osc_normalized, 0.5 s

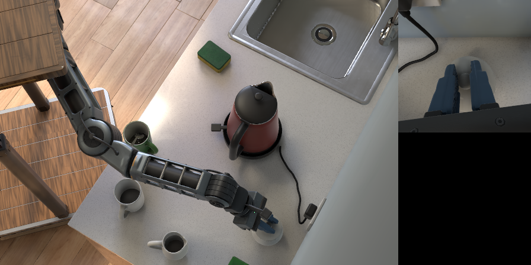R 797 -704 99, 53 -37 -76, -56 -83 1, 19. Camera 562 -1035 1777, 6 36 -93, 97 -25 -3

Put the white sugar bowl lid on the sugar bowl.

[0.003, 0.001, -0.034, 0.000, 0.000, 0.000, 1.00]
